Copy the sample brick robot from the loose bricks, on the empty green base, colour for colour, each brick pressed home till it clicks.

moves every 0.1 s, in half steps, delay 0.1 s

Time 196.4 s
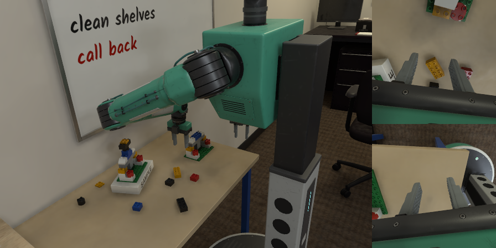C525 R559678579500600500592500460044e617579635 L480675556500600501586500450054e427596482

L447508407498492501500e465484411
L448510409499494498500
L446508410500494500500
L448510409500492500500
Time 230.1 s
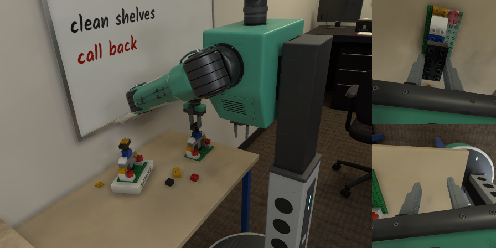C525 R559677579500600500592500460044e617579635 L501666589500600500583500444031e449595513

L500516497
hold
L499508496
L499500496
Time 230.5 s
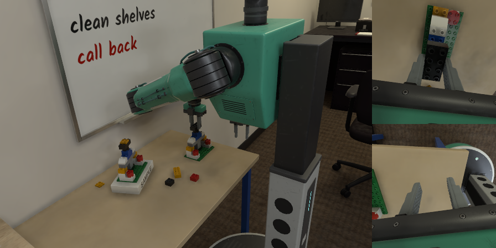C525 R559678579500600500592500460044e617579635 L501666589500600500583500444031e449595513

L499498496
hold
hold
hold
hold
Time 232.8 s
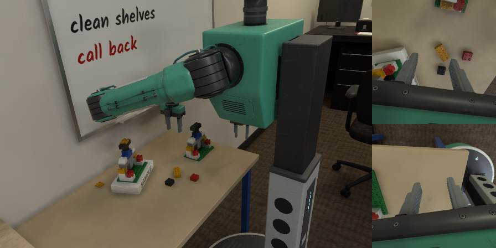C525 R559677579500600500592500460044e617579635 L471652553500600501583500444054e418584473

L427490417e469478400
L425492419
L424494420
L424498420497498500500
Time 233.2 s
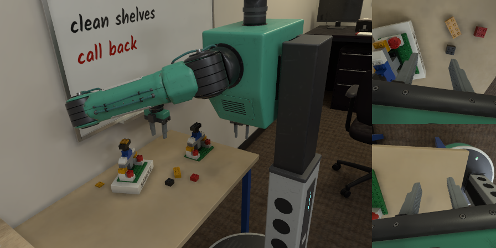C525 R559678579500600500592500460044e617579635 L457650538500600501583500445054e413580456

L421502422
L420506425
L417510427e505478414
L418516432e508482421
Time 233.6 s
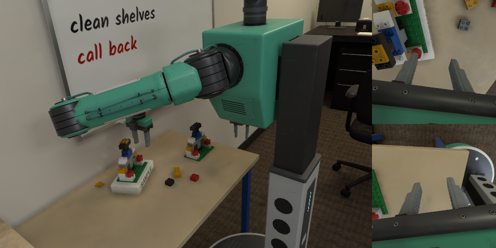C525 R559678579500600500592500460044e617579635 L439651522500600500584500446054e412576434

L416522436e511488432
L414530440e512492443
L413538448501498502500e511498459
L414546457e508502474
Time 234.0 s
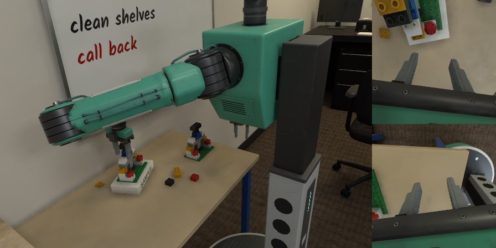C525 R559677579500600500592500460044e617579635 L421656508501600500584499446054e415573419

L414554470e503512498
L415560487
L423568511
L431570532
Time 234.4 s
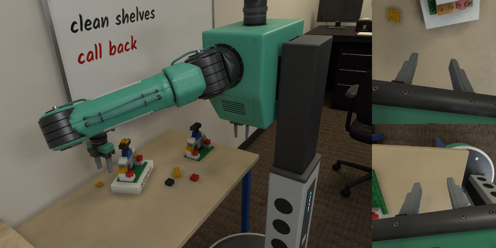C525 R559677578500600500592500460044e617579635 L402668501500600500584500446054e416575417

L443570554
L455564570
L469556574
L479546571
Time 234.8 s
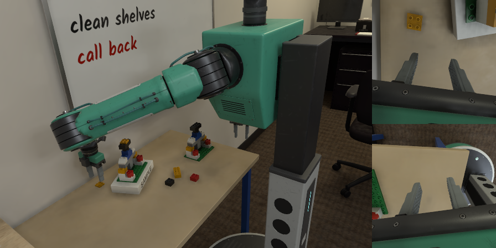C525 R558677579500600500592500460044e617579635 L388684511501600500584499446054e415585433

L490534556
L495520539
L499508521
hold
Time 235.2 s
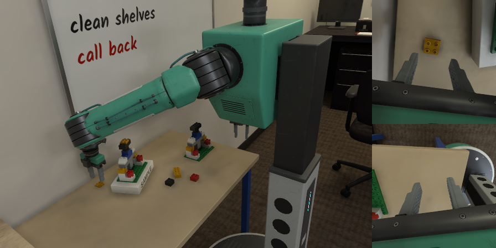C525 R558678579500600500592500460044e617579635 L385692523500600500584500446054e417591448

L503498500500500500500
hold
L503502500e500498510
L501516502
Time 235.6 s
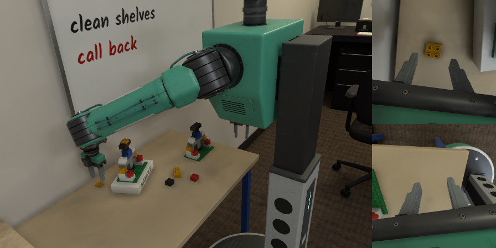C525 R559677579500600500592500460044e617579635 L385692525500600500584500446054e417592449

L501532502
L501540502
L501536502
L502526499
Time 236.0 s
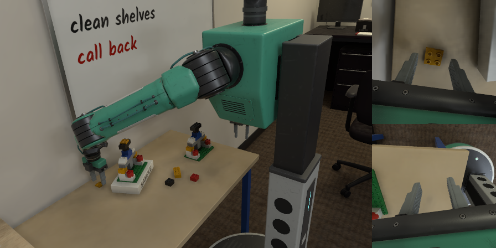C525 R559678579500600500592500460044e617579635 L385699525500600500584500446054e418595452

L502516499
hold
L502500499
L502498499500500500460
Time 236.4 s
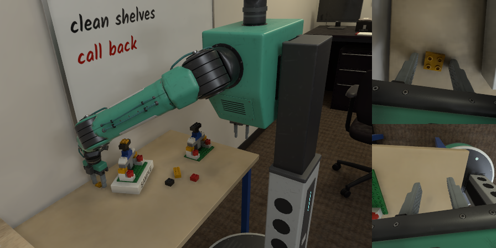C525 R559677579500600500592500460044e617579635 L385703525500600500584500446054e420597454

L502498499500500500460
L502498499500500500460
L502498499500500500469
hold
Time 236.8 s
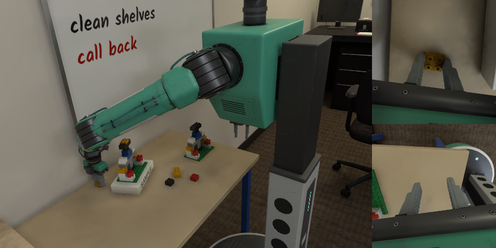C525 R559678579500600500592500460044e617579635 L385703525500600500584500446031e420597454

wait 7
L507474492
L513448487
L516424485e477454460
L520408487e477446457
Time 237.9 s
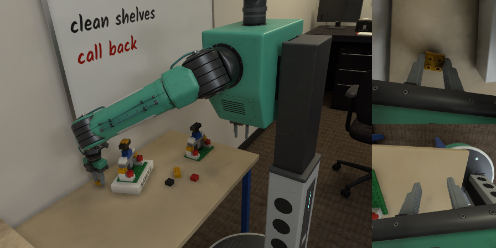C525 R558678579500600500592500460044e617579635 L386697524500600500584500446031e418594450

L524394495e481448459
L527392502500502500500e482446473
L527390515e485448487
L527390525
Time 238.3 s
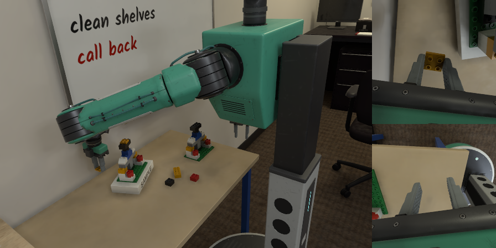C525 R559677579500600500592500460044e617579635 L391673524499600500584501446031e413579440

L528394534
L529398541
L533404550
L541412557e494466545
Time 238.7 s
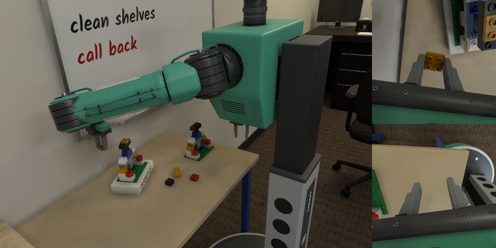C525 R559678579500600500592500460044e617579635 L396653530499600500584501446031e411573441

L556428560499502498500e496468554
L570444562
L584464561
L593480560
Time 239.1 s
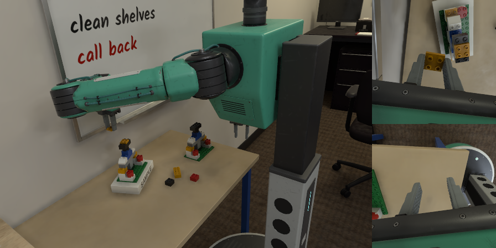C525 R559678579500600500592500460044e617579635 L408638544500600500584500445031e410567451

L598496553
L600506552502502499500e514510567
L599514548e517510568
L601520546
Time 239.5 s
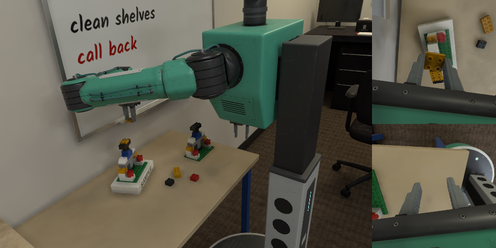C525 R559677579500600500592500460044e617579635 L429636556500600500583500445031e412568465

L601526544
L600528542
L598532539
L598534539501502502500e537524572
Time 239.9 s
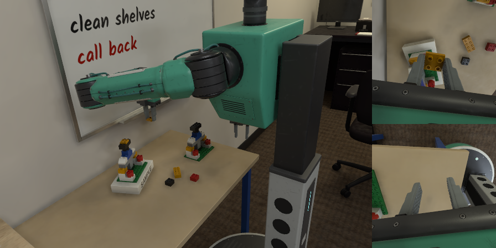C525 R559678579500600500592500460044e617579635 L451642567500600500583500444031e418573480

L599534538
L599532538
L599534538
L598534539
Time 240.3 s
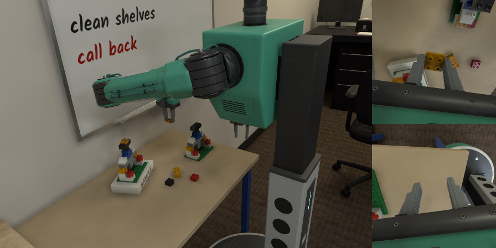C525 R559678579500600500592500460044e617579635 L472649575500600500583500444031e427579495

L599532540e562526568
L596528540e565522566
L583518537e561516557
L566508530
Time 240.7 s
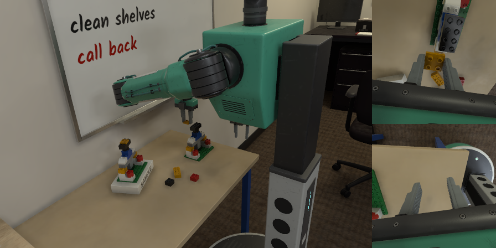C525 R559678579500600500592500460044e617579635 L493657585499600500583500444031e440585510

L532506516
L507508502
L495506496
hold
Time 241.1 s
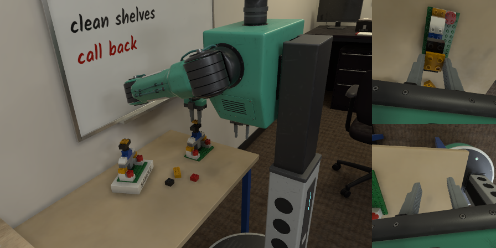C525 R559678579500600500592500460044e617579635 L502659589499600500583500444031e447587516

L500498497
hold
hold
L499502496
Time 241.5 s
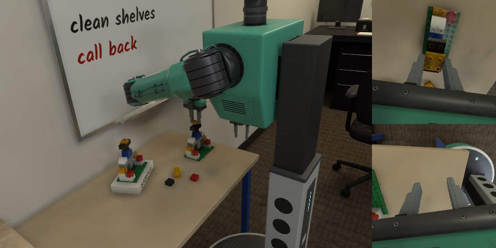C525 R559678579500600500592500460044e617579635 L502659589500600500583500444031e447587515

L499506496
L500508497
L500506497
L502504496
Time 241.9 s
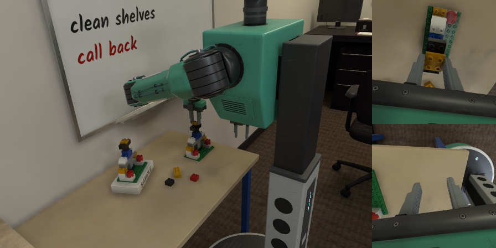C525 R559678579500600500592500460044e617579635 L501661589500600500583500444031e447588515

L500504497
L500506497
L500512497
L500516497
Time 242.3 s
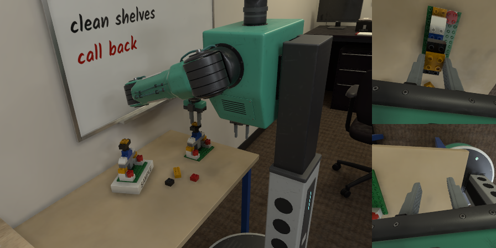C525 R559677579500600500592500460044e617579635 L501661589499600500583501444031e447588515

L500518497
hold
L500508497
L500504497
L500498497
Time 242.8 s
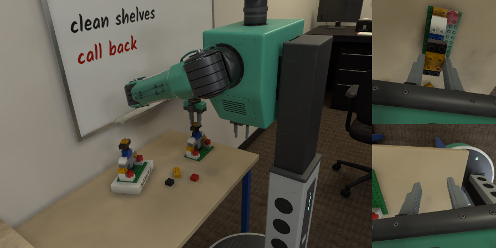C525 R559678579500600500592500460044e617579635 L501662589499600500583501444031e447589515

hold
hold
hold
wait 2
L500498497499500498500
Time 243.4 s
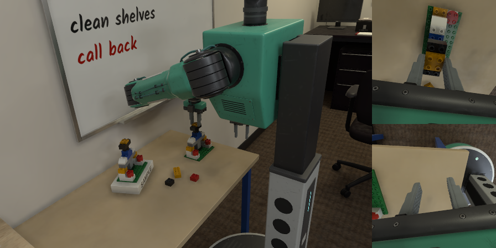C525 R559678579500600500592500460044e617579635 L501662589499600500583501444031e447589515

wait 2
L499502496
L499506496
L499510496
L499514496
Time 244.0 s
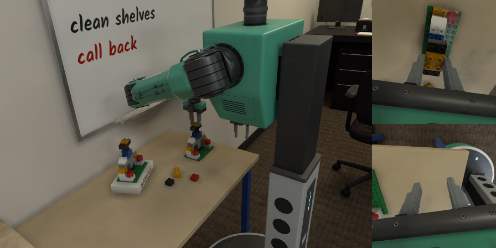C525 R559677579500600500592500460044e617579635 L501662589500600500583500444031e447589515

hold
hold
L499506496
L499498496
L499496496
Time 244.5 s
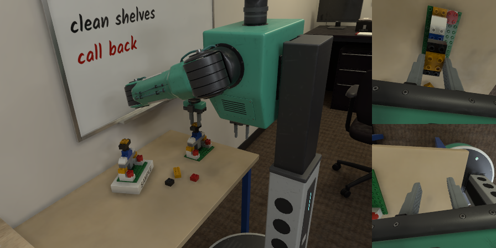C525 R559678579500600500592500460044e617579635 L501662589500600500583500444031e447589515

hold
hold
hold
hold
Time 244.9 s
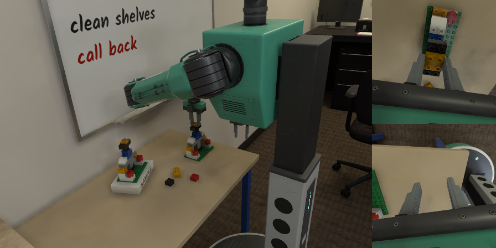C525 R559677579500600500592500460044e617579635 L501662589500600500583500444031e447589515

L502498499500500500513
hold
hold
hold
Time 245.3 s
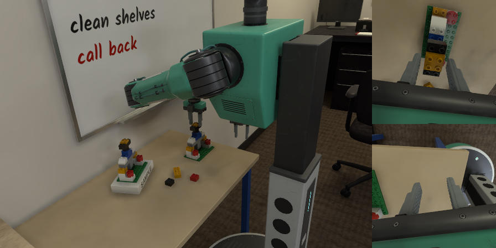C525 R559678579500600500592500460044e617579635 L501662589500600500583500444044e447589515

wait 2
L499476496501500502540
L500454490501500502540
L494440472502500499538e472468489
L488436451
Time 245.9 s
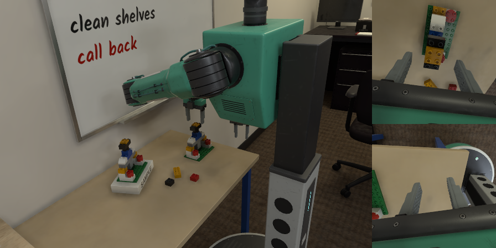C525 R559678579500600500592500460044e617579635 L501656588500600500583500444083e446587515

L483434435
L482438423
L482454423
L484472429
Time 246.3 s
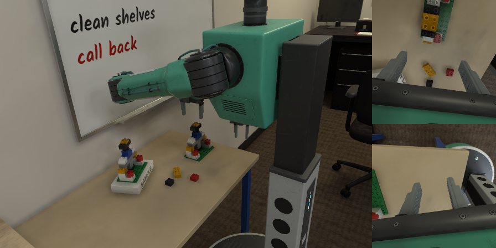C525 R559678579500600500592500460044e617579635 L497642572500600501583500444090e433579504

L488498448
L494516472
L499516488
hold
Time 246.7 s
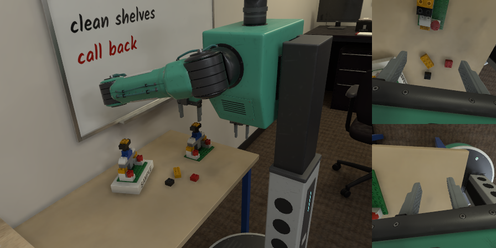C525 R559678579500600500592500460044e617579635 L495643565500600500583500444090e429580499

hold
hold
hold
hold
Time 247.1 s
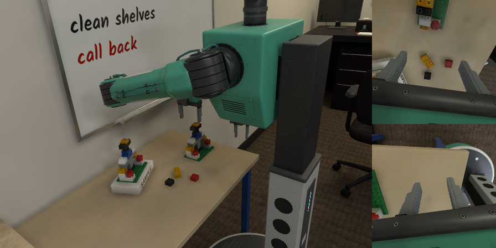C525 R559678579500600500592500460044e617579635 L495643565500600500583500444090e429580499

hold
hold
hold
hold
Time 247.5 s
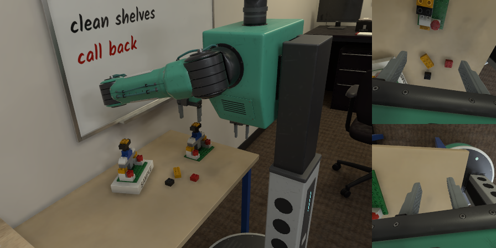C525 R559678579500600500592500460044e617579635 L495643565500600500583500444090e429580499

done
